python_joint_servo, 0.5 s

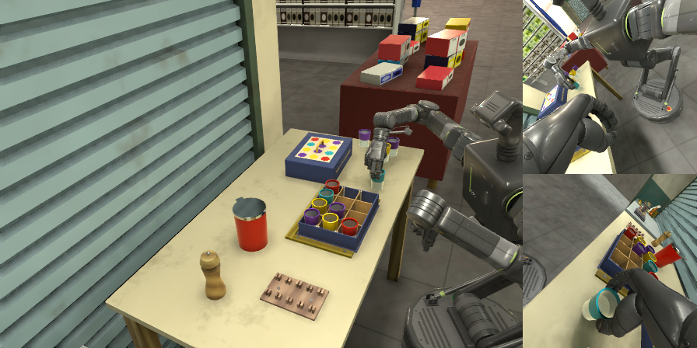R joints 119 84 -96 123 113 -66 -22, 383 -274 78, 0 -1 -100, 49 87 0, 53, tips 15 10 125, 24 77 126, 6 78 125, -10 40 66, -21 39 60. L joints 119 61 -83 89 139 -108 -74, 402 296 192, 0 0 -100, 47 88 0, 10, tips 14 -35 124, 24 -60 125, 6 -59 125, -10 -40 66, -22 -39 60. Torso joints 194. Base. Camera 814 1123 970, 4 -85 -52, -100 1 -8
right.servo_j([2.072, 1.463, -1.675, 2.148, 1.970, -1.155, -0.391])
right.gripper.move(0.053)
right.move_thumb(0.015, 0.010, 0.125)
right.move_index(0.024, 0.077, 0.126)
right.move_middle(0.006, 0.078, 0.125)
right.move_ring(-0.010, 0.040, 0.066)
right.move_little(-0.021, 0.039, 0.060)
left.servo_j([2.069, 1.072, -1.457, 1.545, 2.427, -1.884, -1.285])
left.gripper.move(0.010)
left.move_thumb(0.014, -0.035, 0.124)
left.move_index(0.024, -0.060, 0.125)
left.move_middle(0.006, -0.059, 0.125)
left.move_ring(-0.010, -0.040, 0.066)
left.move_little(-0.022, -0.039, 0.060)
torso.move(0.194)
base.move(0.000, 0.000, 0.000)

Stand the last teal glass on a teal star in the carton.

right.servo_j([2.154, 1.330, -1.567, 2.074, 2.022, -1.258, -0.220])
right.gripper.move(0.035)
right.move_thumb(0.016, 0.024, 0.124)
right.move_index(0.023, 0.072, 0.125)
right.move_middle(0.006, 0.070, 0.124)
right.move_ring(-0.010, 0.040, 0.060)
right.move_little(-0.020, 0.040, 0.055)
left.move_little(-0.021, -0.039, 0.060)
